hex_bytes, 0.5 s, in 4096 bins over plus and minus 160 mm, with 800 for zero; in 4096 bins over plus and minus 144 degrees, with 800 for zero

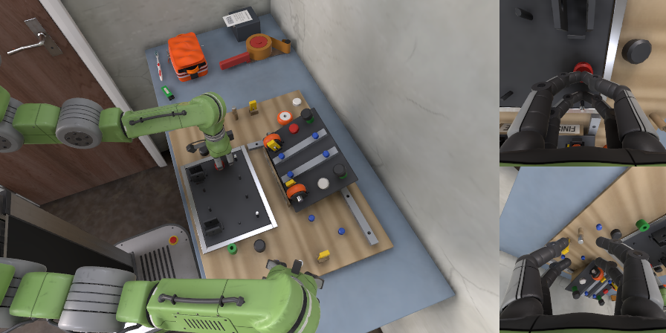R 41 679 94, 11 95 29, -93 0 36, 40, tips 18 -28 146, 18 28 146, -18 28 146, -18 -28 147. L -149 805 478, 1 100 0, -33 0 94, 0, tips 19 2 143, 18 -7 144, -18 -5 146, -18 5 146. Base. Camera 856, -7 87 49, 100 8 0

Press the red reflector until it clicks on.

8068087F8800800800AED80080080080080080080080080080080080080D80088B800800800FFF7F890888A8006B28C18006B48D98009528DE800800800
